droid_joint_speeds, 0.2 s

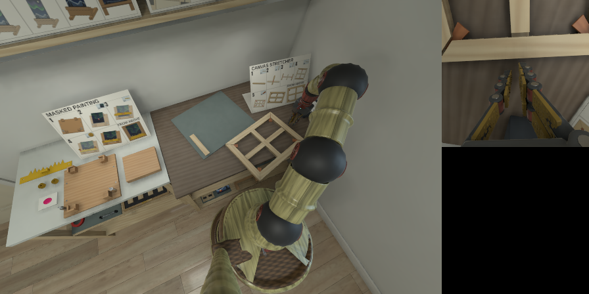R joints 39 39 28 69 1 44 25, 565 -424 44, 0 1 -100, 90 44 0, 12. Torso joints 259. Base. Camera 41 171 912, 46 -10 -88, -22 -98 0

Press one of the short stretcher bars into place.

[0.00, 0.07, 0.02, -0.03, 0.00, -0.05, 0.00, 0.91, 0.000, 0.000, 0.000, 0.00]
